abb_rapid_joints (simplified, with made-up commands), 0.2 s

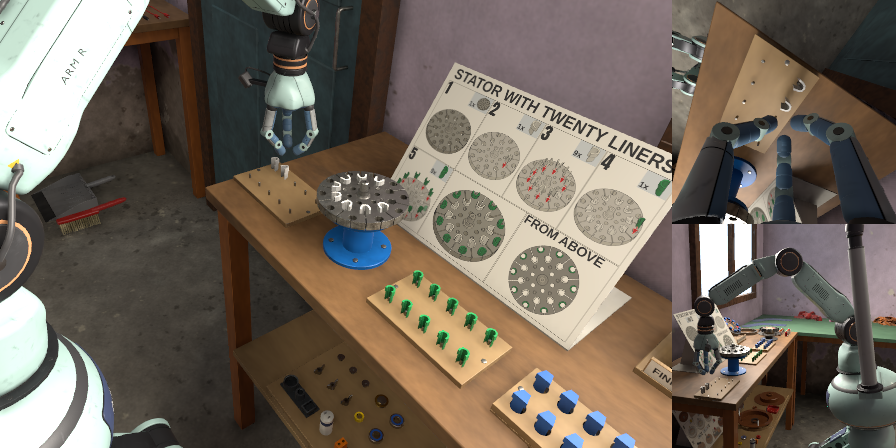R joints -26 32 83 -6 56 25, 490 242 87, 0 -1 -100, 100 6 -1, 18, tips 0 -17 146, 15 9 146, -15 9 146. Torso joints 200. Base. Camera 16 -510 568, 50 62 -60, 81 -59 7
MoveAbsJ [-25.9,31.8,83.0,-5.8,56.4,25.5], v10, fine, tool0;
g_MoveTo 18.5;
Set_thumb [0.0,-17.2,146.1];
Set_index [15.2,8.5,146.1];
Set_middle [-14.7,8.7,146.1];
Set_torso [200.2];
Set_base [0.0,0.0,0.0];

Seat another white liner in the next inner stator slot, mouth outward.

MoveAbsJ [-26.4,33.7,83.4,-5.9,53.6,27.2], v150, fine, tool0;
g_MoveTo 18.8;
Set_thumb [0.0,-17.3,146.1];
Set_index [14.9,8.3,146.5];
Set_middle [-14.3,8.8,146.0];
Set_base [-0.1,0.2,0.0];
